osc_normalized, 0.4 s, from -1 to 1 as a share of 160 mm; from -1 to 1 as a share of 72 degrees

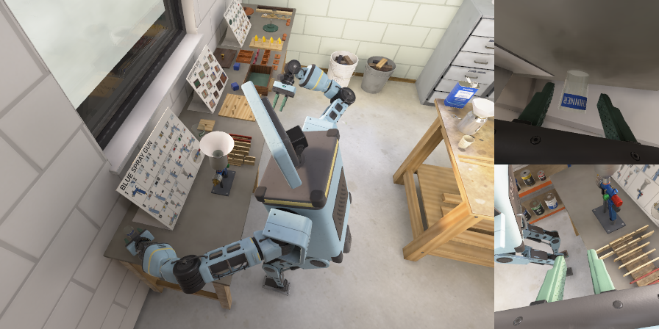R 262 -410 1165, 9 73 -67, 99 -11 1, 30. L 727 349 843, 79 -29 -54, 35 94 1, 60. Base. Camera 42 642 2079, 21 -57 -79, -94 -35 1

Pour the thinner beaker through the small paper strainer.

[0.000, 0.000, 0.000, 0.000, 0.000, 0.000, 0.46, -0.382, 0.040, 0.208, 0.000, 0.000, 0.000, -0.09, 0.000, 0.000, 0.000]
